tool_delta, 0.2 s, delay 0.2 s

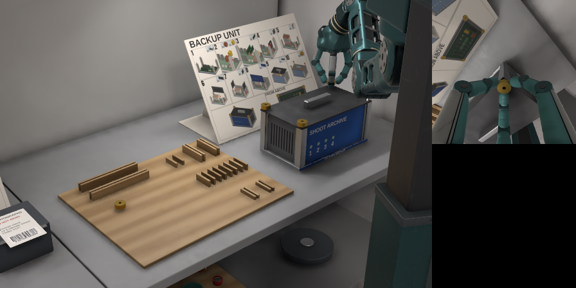R 322 673 1676, 1 100 0, 77 -1 -64, 24, tips 0 -20 151, 18 11 151, -17 10 151. Base. Camera 816, 0 46 89, 100 1 0

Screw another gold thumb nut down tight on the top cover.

R500499500501500462481t500515493i481489489m520489488 B500500500
